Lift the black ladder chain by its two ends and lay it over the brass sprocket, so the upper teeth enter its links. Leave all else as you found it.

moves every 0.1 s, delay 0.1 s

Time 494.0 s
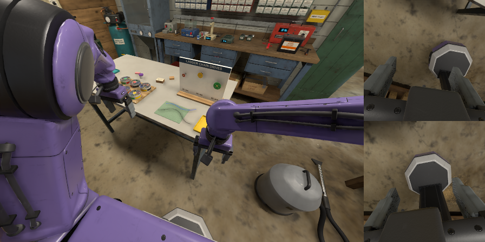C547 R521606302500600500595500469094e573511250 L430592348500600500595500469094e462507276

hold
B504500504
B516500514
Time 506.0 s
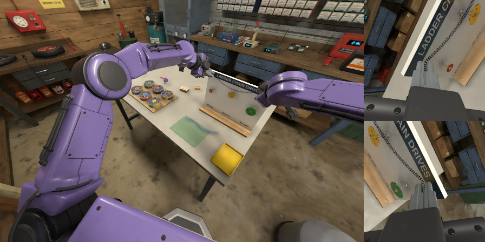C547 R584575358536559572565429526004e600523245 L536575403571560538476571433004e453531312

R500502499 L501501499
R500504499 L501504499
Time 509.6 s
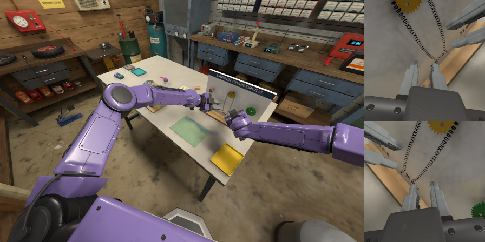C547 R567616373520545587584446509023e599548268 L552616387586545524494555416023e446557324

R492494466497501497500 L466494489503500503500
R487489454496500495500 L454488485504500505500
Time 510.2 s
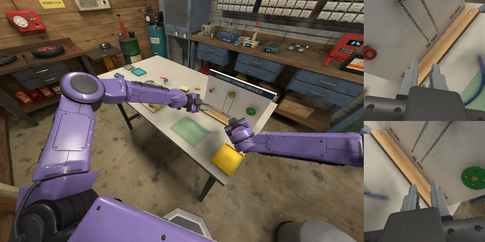C547 R562612353523548584580441512023e602540261 L533612381583549527492559420023e427547321

R496496486 L486496495
L496500499500500501500
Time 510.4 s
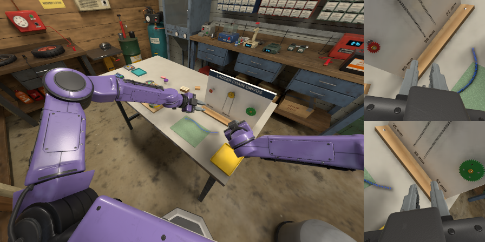C546 R559610347525550583579440513023e602537259 L527610378582550528490560421023e423543319

R501500500499500500500
hold
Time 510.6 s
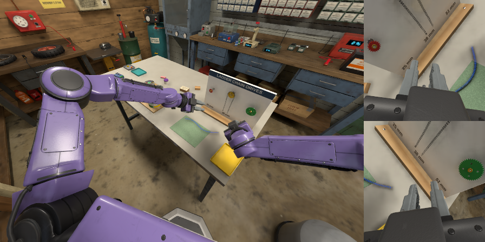C547 R559609346525550583579439513023e602536258 L526609378582551528489560421023e422542318

hold
hold
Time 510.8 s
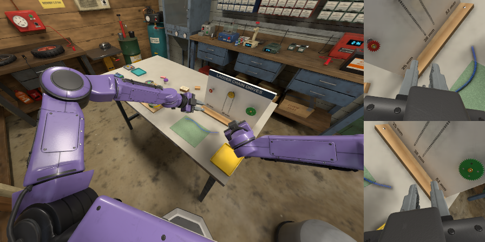C547 R559610346525551583579440513023e602536258 L526610378581551528489560421023e422542318

hold
hold
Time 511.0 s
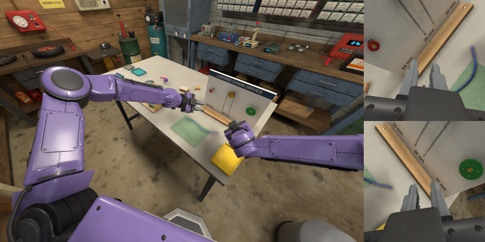C547 R559609346525551582579440513023e602536258 L526610378582551528489560421023e422542318

hold
hold
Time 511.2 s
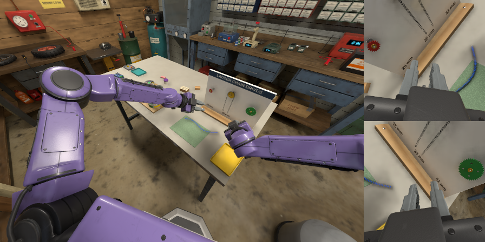C547 R559609346525551582579440513023e602536258 L526610378581551528489560421023e422542318

hold
hold
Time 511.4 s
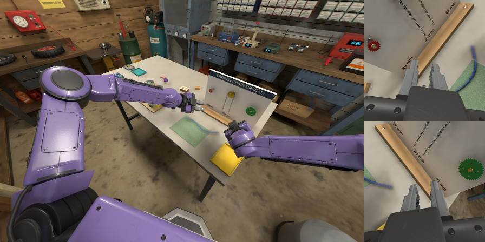C547 R559609346525551582579440513023e602536258 L526610378581551528489560421023e422542318

hold
hold
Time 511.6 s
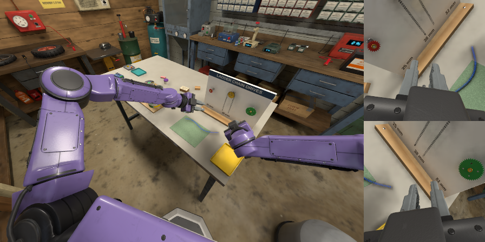C547 R559609346525551582579440513023e602536258 L526610378581551528489560421023e422542318

hold
hold
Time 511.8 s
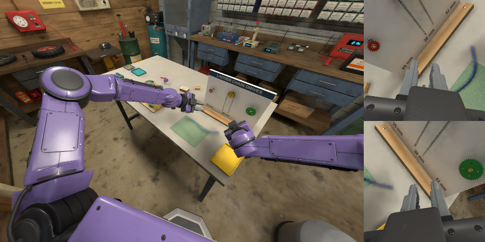C547 R559609346525551582579440513023e602536258 L526610378581551528489560421023e422542318

hold
hold
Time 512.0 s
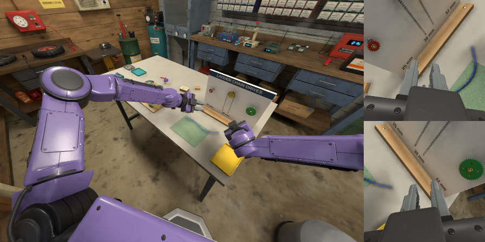C547 R559609346525551582579440513023e602536258 L526610378581551528489560421023e422542318

done
